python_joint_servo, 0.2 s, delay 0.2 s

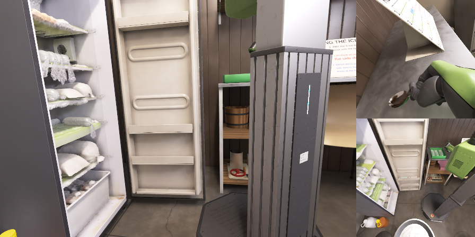R joints 13 48 78 -82 159, 480 -655 947, 65 -48 -59, -74 -59 -33, 0, tips 32 60 108, 20 41 116, 5 33 76, -10 38 59. Torso joints 752. Base. Camera -482 627 882, 86 -47 -19, -49 -87 -5
arm.servo_j([0.230, 0.839, 1.357, -1.438, 2.783])
arm.gripper.move(0.000)
arm.move_thumb(0.032, 0.060, 0.108)
arm.move_index(0.020, 0.041, 0.116)
arm.move_middle(0.005, 0.033, 0.076)
arm.move_ring(-0.010, 0.038, 0.059)
torso.move(0.752)
base.move(0.000, 0.000, 0.000)

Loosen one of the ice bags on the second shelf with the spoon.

arm.servo_j([0.063, 0.901, 1.594, -1.624, 2.542])
arm.move_thumb(0.018, 0.053, 0.114)
arm.move_index(0.020, 0.040, 0.115)
arm.move_middle(0.007, 0.034, 0.073)
